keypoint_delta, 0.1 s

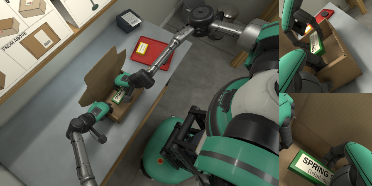R -52 736 363, 0 100 0, -85 0 53, 37, tips 15 20 124, 24 72 125, 6 72 126, -10 43 56, -22 41 51. L -122 767 251, 9 98 17, -51 19 -84, 5, tips 15 -40 124, 24 -59 125, 6 -60 124, -10 -43 56, -22 -42 50. Base. Camera 814, 4 90 43, 100 -5 0

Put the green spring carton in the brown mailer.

R501538501486500507511500492t501515497i499492498m500492498r500500500l500500500 L500500500503498505498500497t502485494i499508497m500507497r500500500l500500500 B500500500
